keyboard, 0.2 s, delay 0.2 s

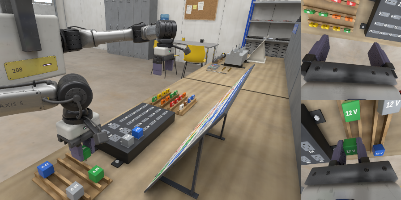R -172 337 402, 0 100 0, -54 0 -84, 27. L 66 215 825, 0 100 0, -55 0 -84, 94. Base. Camera 409, 1 41 91, 100 -3 0

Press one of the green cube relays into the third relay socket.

R> d26 r3 w38 x27
